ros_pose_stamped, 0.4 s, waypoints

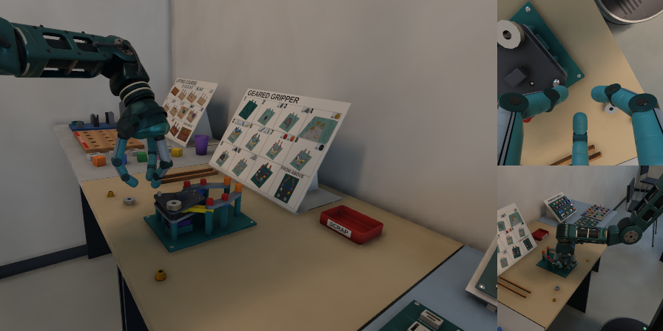R 494 29 95, 0 0 -100, -22 98 0, 32, tips 0 -25 152, 21 12 152, -21 12 152. Base. Camera 203 -489 318, 73 61 -31, 66 -75 7
pose: {position: {x: 0.4940, y: 0.0291, z: 0.0949}, orientation: {x: 0.110, y: -0.994, z: 0.001, w: 0.002}}
gripper: {position: 0.0319}
thumb: {thumb_x: 0.0000, thumb_y: -0.0246, thumb_z: 0.1523}
index: {index_x: 0.0207, index_y: 0.0120, index_z: 0.1523}
middle: {middle_x: -0.0210, middle_y: 0.0121, middle_z: 0.1522}
base: {forward: 0.0000, left: 0.0000, turn_left: 0.000}

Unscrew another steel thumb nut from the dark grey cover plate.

pose: {position: {x: 0.4905, y: -0.0219, z: 0.1042}, orientation: {x: -0.110, y: -0.994, z: 0.003, w: 0.002}}
gripper: {position: 0.0318}
thumb: {thumb_x: 0.0000, thumb_y: -0.0242, thumb_z: 0.1524}
index: {index_x: 0.0207, index_y: 0.0122, index_z: 0.1524}
middle: {middle_x: -0.0213, middle_y: 0.0117, middle_z: 0.1522}
base: {forward: -0.0001, left: 0.0000, turn_left: 0.000}
